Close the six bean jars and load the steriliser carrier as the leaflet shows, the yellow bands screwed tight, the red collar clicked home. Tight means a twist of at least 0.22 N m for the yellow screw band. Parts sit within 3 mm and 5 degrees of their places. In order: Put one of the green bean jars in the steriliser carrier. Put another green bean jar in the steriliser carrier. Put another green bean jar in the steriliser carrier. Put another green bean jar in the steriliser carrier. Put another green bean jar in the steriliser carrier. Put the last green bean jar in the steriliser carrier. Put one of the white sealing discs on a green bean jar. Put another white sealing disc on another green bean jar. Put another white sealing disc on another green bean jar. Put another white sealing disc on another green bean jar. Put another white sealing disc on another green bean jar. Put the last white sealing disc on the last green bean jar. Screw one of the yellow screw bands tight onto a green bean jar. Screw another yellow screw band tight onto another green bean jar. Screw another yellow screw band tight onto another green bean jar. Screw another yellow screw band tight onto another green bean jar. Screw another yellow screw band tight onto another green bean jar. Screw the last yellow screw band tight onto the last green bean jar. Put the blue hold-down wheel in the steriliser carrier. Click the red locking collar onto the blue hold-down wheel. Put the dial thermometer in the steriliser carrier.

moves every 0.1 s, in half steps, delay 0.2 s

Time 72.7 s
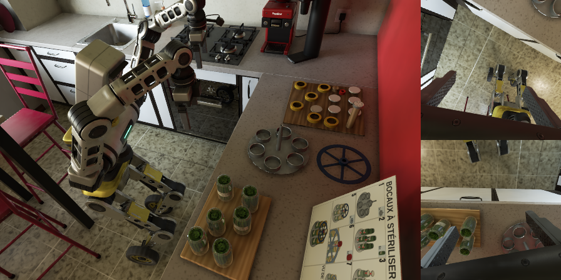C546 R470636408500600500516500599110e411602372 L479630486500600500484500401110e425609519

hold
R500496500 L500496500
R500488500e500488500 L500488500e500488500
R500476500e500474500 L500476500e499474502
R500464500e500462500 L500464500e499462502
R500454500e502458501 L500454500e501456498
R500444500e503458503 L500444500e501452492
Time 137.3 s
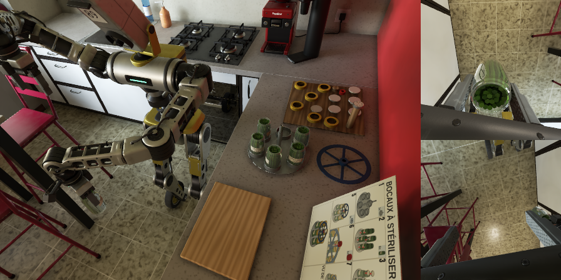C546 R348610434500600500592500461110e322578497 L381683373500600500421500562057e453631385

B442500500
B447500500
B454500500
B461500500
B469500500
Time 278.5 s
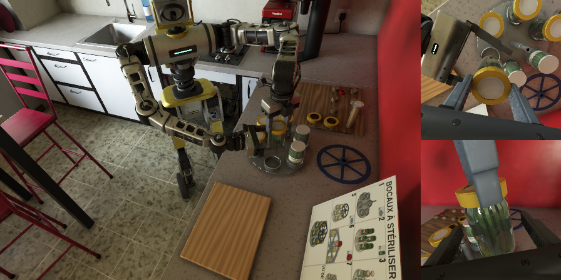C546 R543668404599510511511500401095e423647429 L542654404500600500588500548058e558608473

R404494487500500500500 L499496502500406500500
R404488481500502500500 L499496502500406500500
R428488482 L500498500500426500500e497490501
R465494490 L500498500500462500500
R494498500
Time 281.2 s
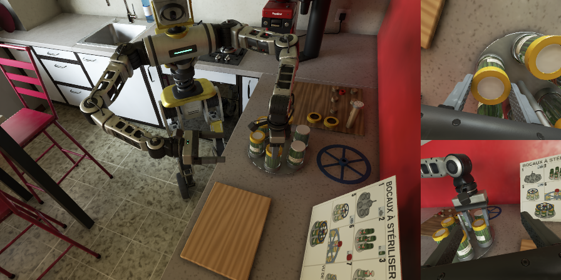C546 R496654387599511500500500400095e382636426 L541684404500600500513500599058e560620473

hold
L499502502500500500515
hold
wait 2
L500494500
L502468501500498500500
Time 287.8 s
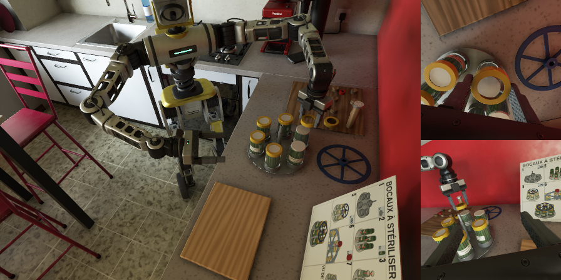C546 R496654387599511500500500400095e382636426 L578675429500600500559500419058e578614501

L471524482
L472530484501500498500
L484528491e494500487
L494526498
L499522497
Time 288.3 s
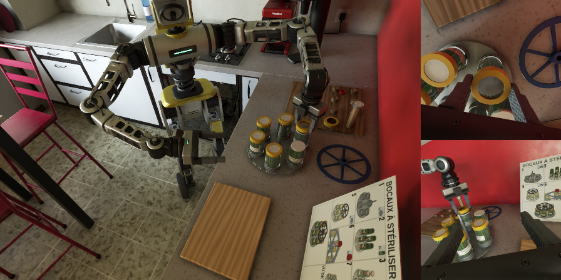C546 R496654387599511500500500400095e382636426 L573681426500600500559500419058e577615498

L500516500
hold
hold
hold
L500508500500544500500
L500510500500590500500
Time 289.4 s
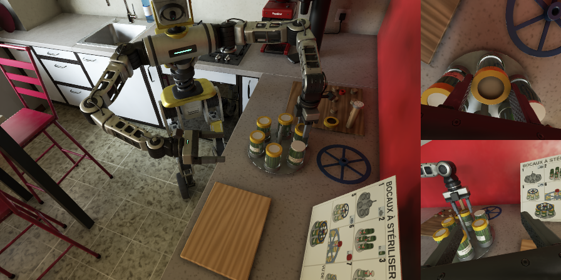C546 R495654387599511500500500400095e382636426 L573683426500600500482500402058e577617497

L501512503500612500500e501504498
L501512503500612500500
L501512503502610501500
L501512503502610501500
L501512503502612501500e500504500
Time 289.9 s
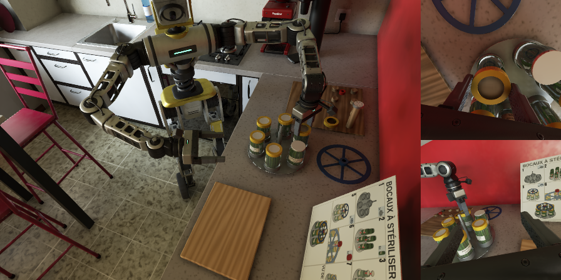C546 R496654387599511500500500400095e382636426 L573683426500600499404500472058e577618498

L501512503500612500500
L501512503501610498500
L501512503503610499500
L501512503503612499500e499502497
L501512503501612498500
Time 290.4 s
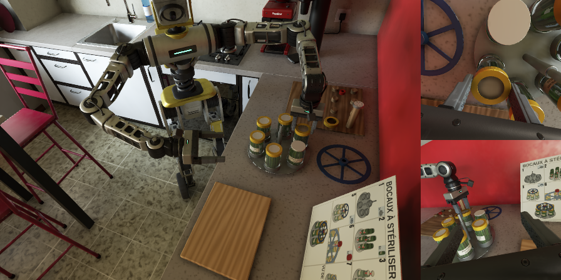C546 R496654387599511500500500400095e382636426 L573683426500600499418500558058e577619498

L501512503501612498500
L502512501501610498500
L502512501500610500500e500500500
L501512503500612500500
L501512503500612500500
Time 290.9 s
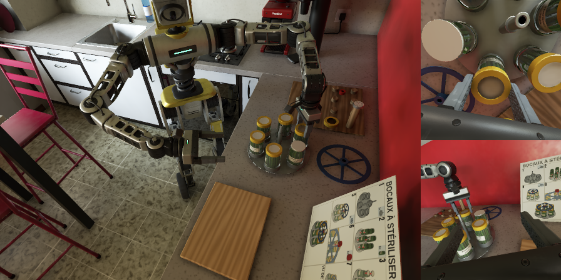C546 R495654387599511500500500400095e382636426 L573683426500600500505500600058e577619497

L501512503500612500500
L501512503500610500500e501504498
L501512503500610500500
L501512503500604500500
L501512503502568501500
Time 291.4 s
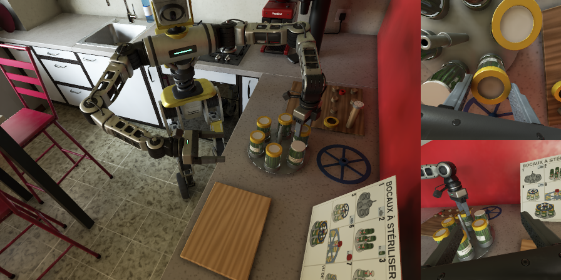C546 R495654387599511500500500400095e382636426 L573684426500600499587500550058e577620498

hold
hold
hold
L501484503
L499454504502494501500
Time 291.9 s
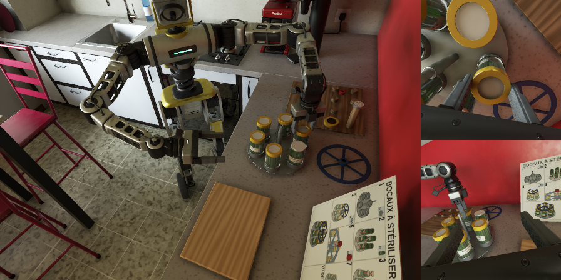C546 R495654387599511500500500400095e382636426 L573684426500600499599500512058e578620498

L490420503500456500500e500468506
L480406507500416500500e498458506
L474402511500396500500e497456507
L469406513500390500500
L461410517500390500500
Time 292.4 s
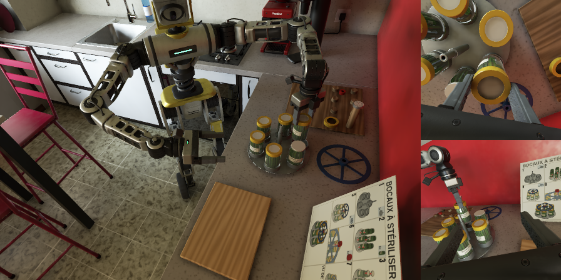C546 R496654387599511500500500400095e382636426 L569663428500600500574500567058e577613499

R503500503 L457418517500390500500
R522504520500496500500 L459432516500390500500e494468504
R544506541499492502500 L464450514500390500500e494470504
R563508558499488502500 L479472509500390500500e496484500
R571508565499486502500 L494490504500390500500e497492501
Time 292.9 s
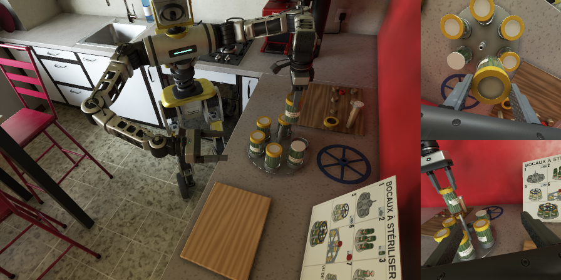C546 R500655391599511503503500400095e385637426 L559646432500600500493500600058e576605501

R574512568499484502500 L500498500500390500500e497492501
R576510569500484500500 L500498500500390500500
R574510568500484500500 L500498500500392500500
R574508568500484500500 L500498500499392502500e499490504
R575508567500486500500 L500498500499390502500
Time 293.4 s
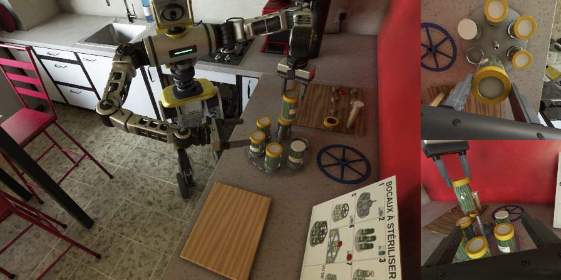C546 R520657409598512517517500402095e399639424 L559645432501600500412501548058e576603501

R575508567501486498500 L498498499500390500500
R573508560501488498500 L500500500500390500500e497492501
R572506551501490498500 L500498500500390500500
R572502542 L499496502500390500500
R572500531 L499498502500390500500e497490501
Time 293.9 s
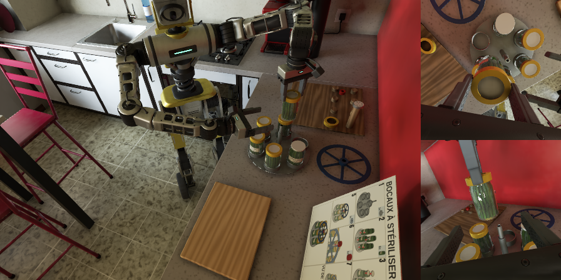C546 R540659425595511529529500404095e418642427 L559645432500600500413500451058e575601502

R570500524500500500500 L500498500500392500500
R568500523 L500496500500392500500
R563500521e567492531 L500498500500390500500e497490503
R553500517 L500498500500396500500
R531498508 L500498500498434499500
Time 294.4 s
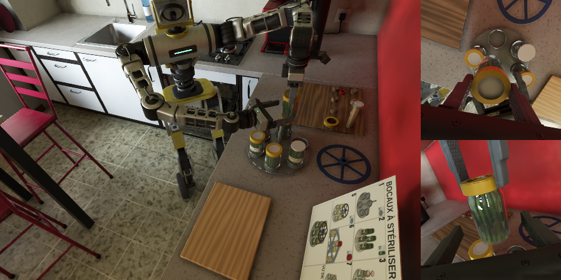C546 R558659432595510530530500405095e437642434 L559645432500600500494500400058e575599502

R510500502
hold
hold
L499496502502500501500
R500500500500500500460
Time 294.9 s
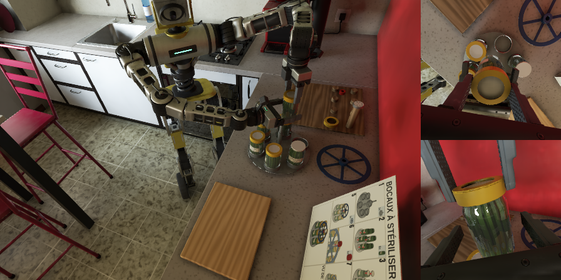C546 R562659433595510530530500405095e442641436 L559645432500600500523499403058e574598502

R500500500500500500460 L498498499500500500500
R499500502500500500463
hold
L500498500500506500500
L500498500500546500500
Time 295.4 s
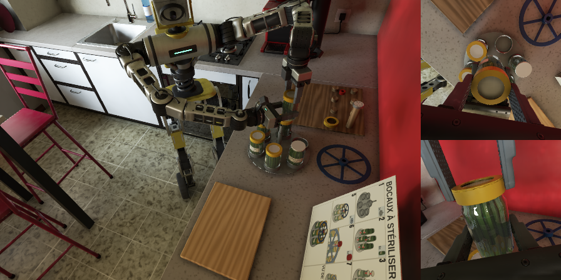C546 R562659433595511530530500405057e441641436 L559645432500600500523500403058e574598502

L500498500500588500500e502504501
L500498500500608500500
L500498500500612500500
L500498500500614500500e503510499
L500500500500614500500
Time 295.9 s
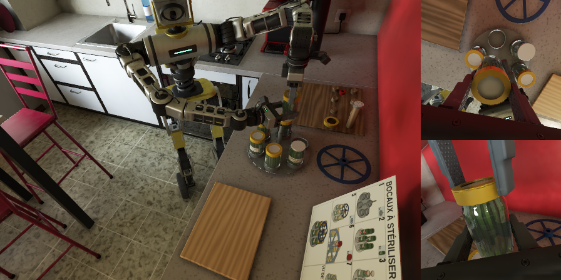C546 R562659433595510530530500405057e441641436 L559645432500600500443500418058e575600502

L500498500500614500500e500502500
L500498500500614500500
L498498499500614500500
L500498500500614500500
L500498500500614500500e501504498
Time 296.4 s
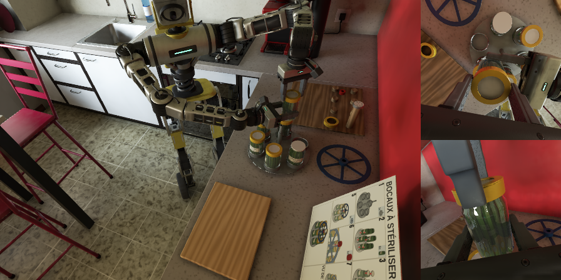C546 R562659433595510530530500405057e441641436 L559645432500600500400500497058e576602502

L500498500500612500500
L500498500501612498500
L500500500501614498500e501504498
R500500500 L500500500500614500500
L500498500500614500500
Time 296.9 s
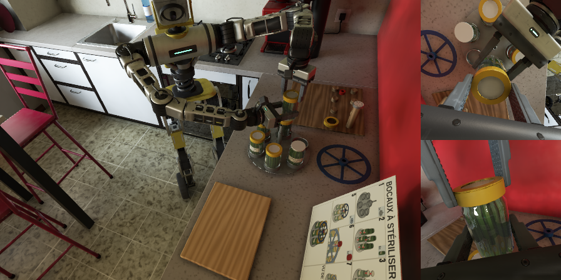C546 R562659433595510530530500405057e441641436 L559646432500600500447500585058e576604501

L499498502500614500500e500504500
L500498500500614500500
L498498499500612500500
L498498499500612500500e501504498
L499500502500614500500
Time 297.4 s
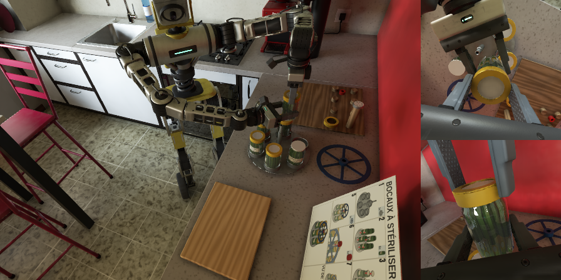C546 R562659433595510530530500405057e441641436 L559646432500600500554500584058e576606500

L499498502500606500500
L500500500500568500500
L500498500
L500498500500510500500
L499498502500508500500
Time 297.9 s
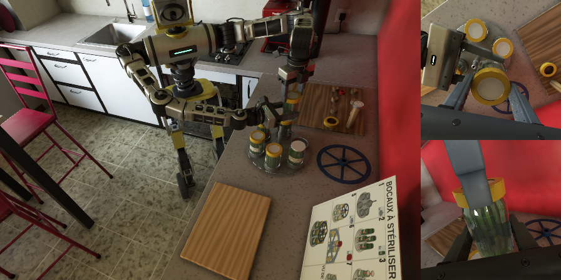C546 R562659433596511527527500404057e441641436 L559646432500600500592500539058e577607500

L498498499500508500500
L498498499500508500500
Le499490504
hold
L499498502498508499500
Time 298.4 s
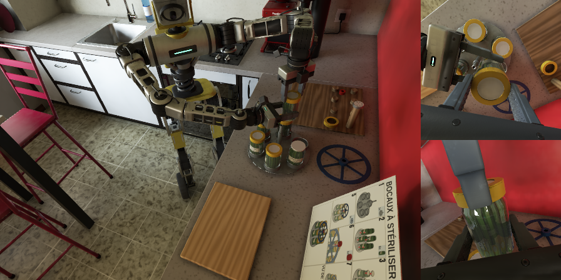C546 R562659433596511527528500404057e441641436 L559646432500600500593500538058e576607500

hold
L500498500500506500500
hold
hold
hold
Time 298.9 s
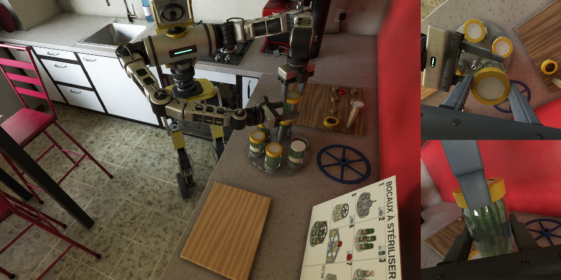C546 R562659433596511528528500404057e441641436 L559646432500600500593500537058e576606501

hold
hold
R498498506
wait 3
R499498504498494499538
hold
hold
L500498500500498500500
R483500495 L499498502500476500500
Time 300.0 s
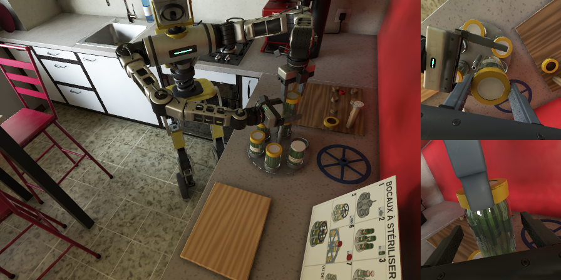C546 R562659434595511530530500405095e441641436 L559646432500600500594500535058e576606501

R456500487 L499496502500440500500
R428500475 L514496493500414500500
R409500470 L542496480500404500500
R403500463500502500500 L562498473500404500500e493494486
R406498456500506500500 L567498473500406500500e491492484
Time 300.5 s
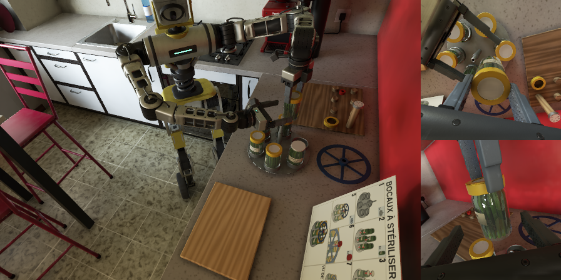C546 R549659429595511530530500405095e427642429 L563646430500600500561500579058e576606500

R429496463 L549496479499426497500e493494486
R464496481 L523498490501464498500e495498491
Le497498497
L502498501500500500500
R500500500
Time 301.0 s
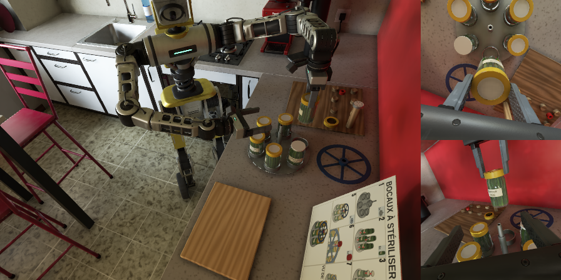C546 R534659422596511527527500404095e413641425 L573646426500600500515499599058e574605497

hold
hold
R501502498
hold
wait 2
R466496471501508503500 L497530501
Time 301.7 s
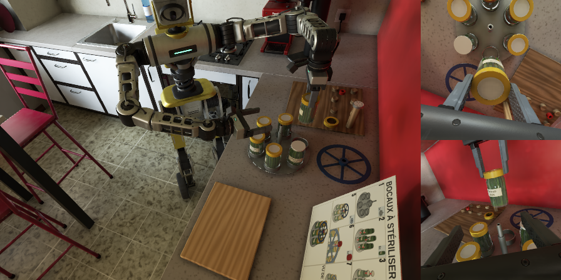C546 R534659422596511527527500404095e413641425 L573646426500600500515500599058e575605497

R433492441501514503500 L496564500
R418490426499516502500 L496590500500498500500
R421490429499516502500 L498598499
R421488427500516500500e434482499 L501600503e508532501
R421488427500516500500 L499592502e503526497
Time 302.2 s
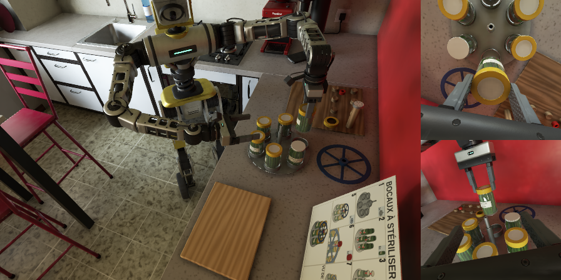C546 R517657406598512515515500401095e399639424 L573666426500600500514500599058e577613498

R421490429501516498500 L499570502e503522499
R422492432499516497500 L499550502e501520496
R433492441499514497500 L500538500e501514498
R448492453501510498500 L500534500e500512496
R472496474 L500522500e499504497
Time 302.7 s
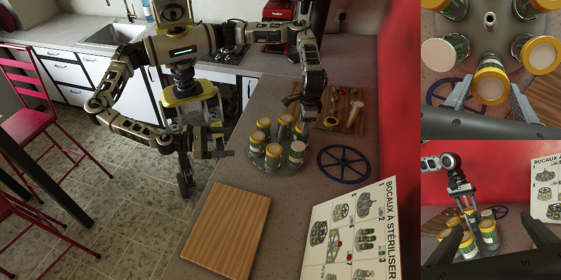C546 R499654390599511502502500400095e384636426 L573682426500600500514500599058e577618498

R489500489500502500500
hold
hold
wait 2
L500504500500500500516
hold
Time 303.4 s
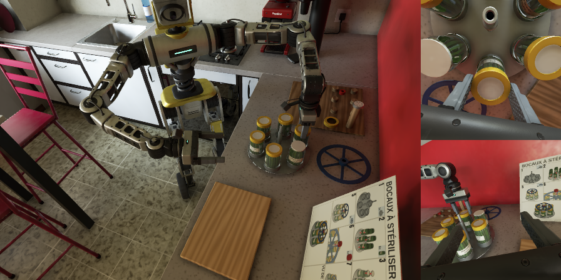C546 R495654386599511500500500400095e382636426 L573684426500600500514500599058e577619498

L500502500
hold
L500484500
L502460501500498500500
L510450506500486500500
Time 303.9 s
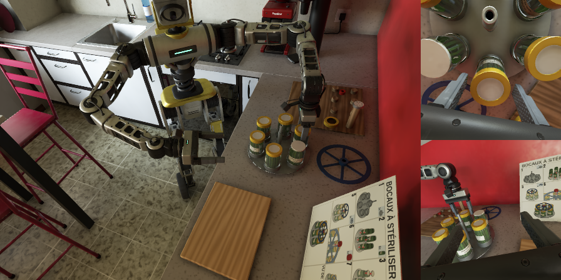C546 R495654386599511500500500400095e382636426 L573684426500600500514500599074e577619498

L522462515500468500500
L533480524500450500500
L542494530500436500500
L546502531500428500500
L547508532500426500500e510502530
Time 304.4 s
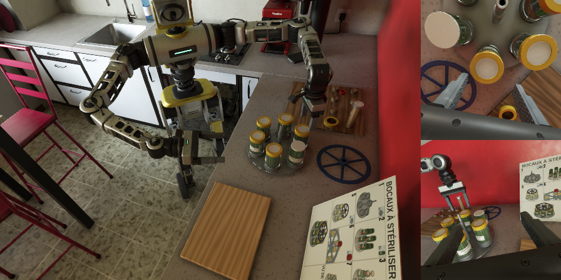C546 R495654386599511500500500400095e382636426 L580676432500600500473500596074e579617503

L549512535500428500500e509500532
L549514535500428500500e508504527
L547518534500428500500e508510529
L547520534500426500500e507508526
L547520532500426500500
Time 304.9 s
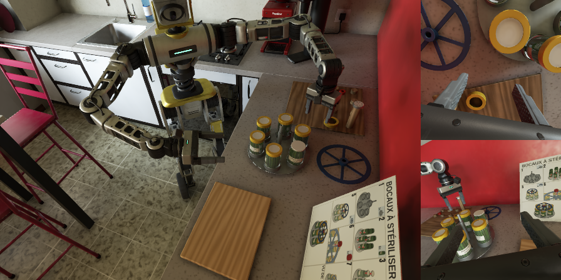C546 R495654386599511500500500400095e382636426 L592679440500600500423500564074e582618511

L547518532500428500500
L549518535500428500500
L547518534500428500500
L549520535500426500500
L547520532500428500500
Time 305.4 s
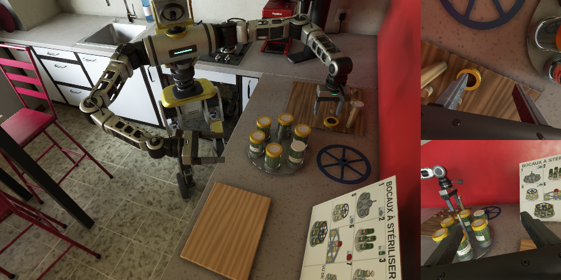C546 R495654386599511500500500400095e382636426 L606684450500600500400500495074e583621517

L544522531500434500500
L535524525500444500500e500502506
L523520518500462500500
R500500500 L512510507
hold
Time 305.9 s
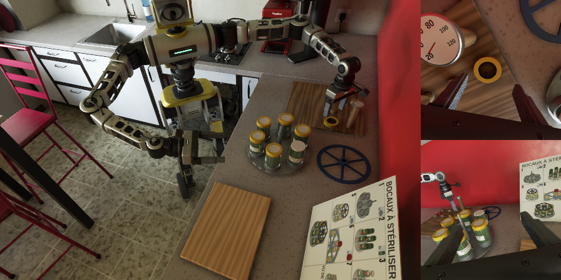C546 R495654386599511500500500400095e382636426 L615690456500600500414500450074e583622520

L500500500500500500500
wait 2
L500522500
L501546498
L501560498
L501560498
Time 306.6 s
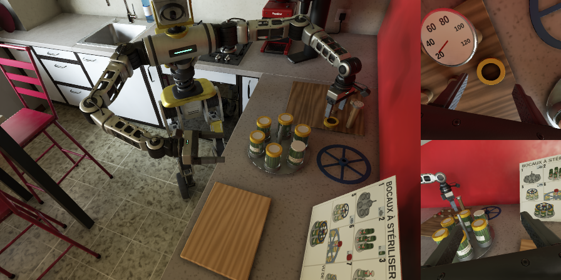C546 R495654387599511500500500400095e382636426 L615693456500600500414500448074e583624519

L500548500
L500532500
L500514500
hold
hold
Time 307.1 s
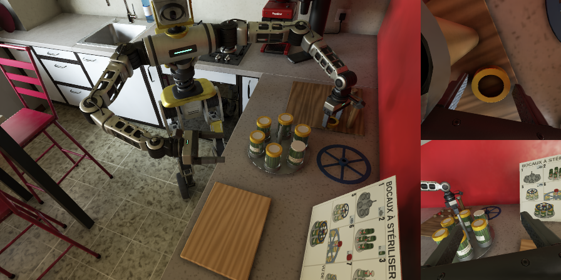C546 R495654387599511500500500400095e382636426 L615705456500600500414500448074e583627516

hold
L500500500501500498471
hold
L500500500500500500500
hold
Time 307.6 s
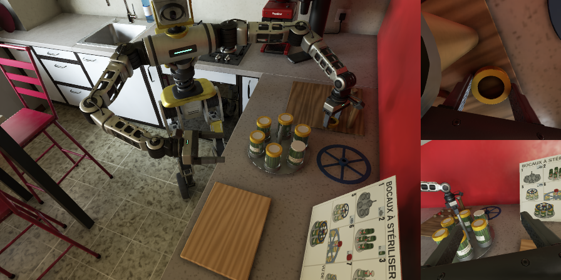C546 R495654386599511500500500400095e382636426 L615705456501600500414501448058e583627516

hold
hold
L500468500
L497434497500498500500
Re500502500 L487418488500488500500e502472512
L476420475500474500500e499470497
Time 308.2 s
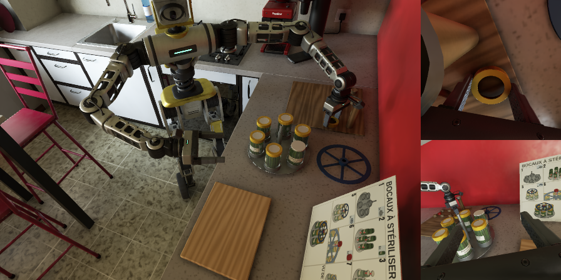C546 R495654386599511500500500400095e382636426 L615701456500600500414500448058e583625518

L454434453500452500500
L435448437502436501500
L427456430502428501500
L428458428499424502500
L428460428497422501500
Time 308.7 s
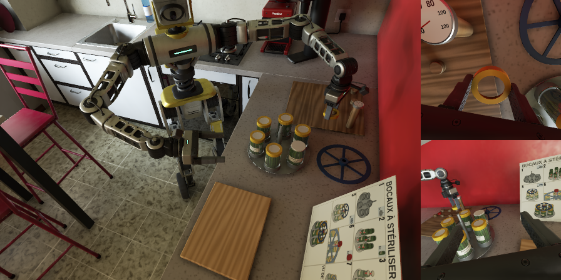C546 R495654387599511500500500400095e382636426 L604683445501600500440501420058e582619512

L428466428500422500500
L426480427500422500500e474480436
L426492427500422500500e469482432
L426498427500422500500e465490432
L428500428498424499500e461494435
